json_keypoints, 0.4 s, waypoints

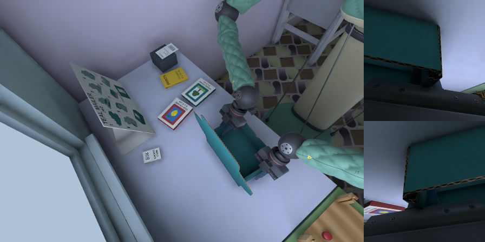R 681 -154 24, 49 -6 -87, 14 99 1, 14. L 713 75 24, 48 -8 -88, 15 99 -1, 15. Base. Camera 988 109 839, -21 -45 -87, -79 60 -12
{"right": {"points": [622.2, -146.4, 129.0, 678.1, -170.9, 24.3, 683.0, -137.3, 24.6]}, "left": {"points": [655.9, 84.8, 128.6, 715.8, 92.8, 23.5, 710.6, 58.1, 23.8]}, "base": [0.0, 0.0, 0.000]}

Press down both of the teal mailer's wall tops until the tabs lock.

{"right": {"points": [622.4, -144.7, 120.7, 679.1, -170.6, 16.8, 684.0, -137.2, 16.6]}, "left": {"points": [654.1, 85.2, 120.1, 716.6, 93.1, 16.5, 711.4, 58.5, 16.6]}, "base": [-0.1, 0.0, 0.000]}
